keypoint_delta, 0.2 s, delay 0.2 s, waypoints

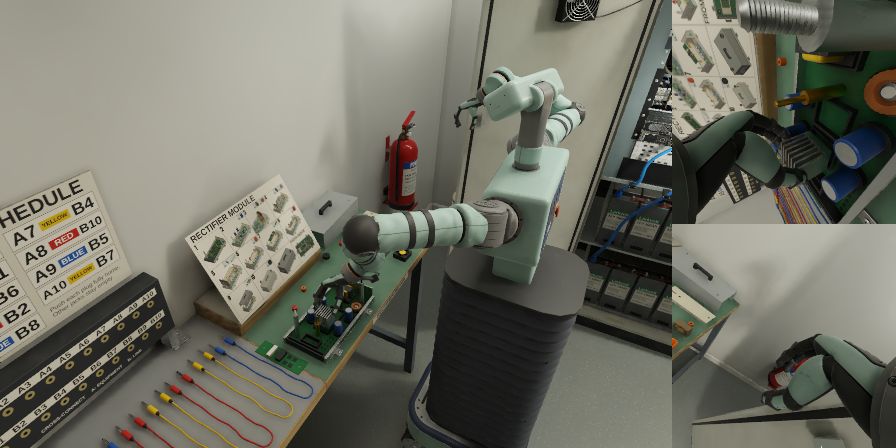R 456 624 1520, 0 100 0, -74 0 67, 39, tips 13 14 105, 20 64 106, 5 65 105. L -65 923 900, -31 70 -64, 84 -12 -53, 38, tips 12 -10 105, 20 -62 105, 5 -61 106. Base. Camera 995, -2 57 82, 100 4 0

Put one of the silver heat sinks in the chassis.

R499500500t500500500m500499500 L498506500488502508512498492t503465490i498518495m499518494 B500499500
